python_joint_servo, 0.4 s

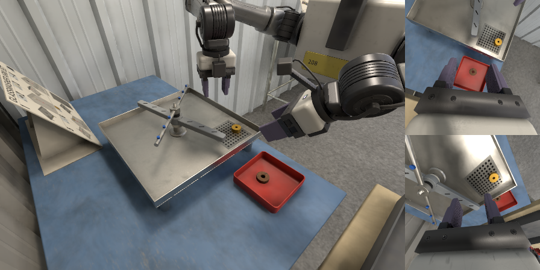R joints 111 31 -103 96 108 -86 1, 536 -127 229, 0 0 -100, -87 49 0, 46. L joints 112 41 -111 103 124 -39 152, 553 87 232, 18 -68 -71, -97 -26 0, 60. Torso joints 239. Camera 895 267 506, -47 -60 -64, -77 63 -3
right.servo_j([1.943, 0.539, -1.803, 1.670, 1.881, -1.508, 0.026])
right.gripper.move(0.046)
left.servo_j([1.955, 0.724, -1.935, 1.800, 2.171, -0.682, 2.647])
left.gripper.move(0.060)
torso.move(0.239)

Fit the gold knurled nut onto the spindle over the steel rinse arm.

right.servo_j([1.859, 0.502, -1.790, 1.855, 1.792, -1.426, -0.045])
left.servo_j([1.955, 0.723, -1.935, 1.800, 2.170, -0.681, 2.648])
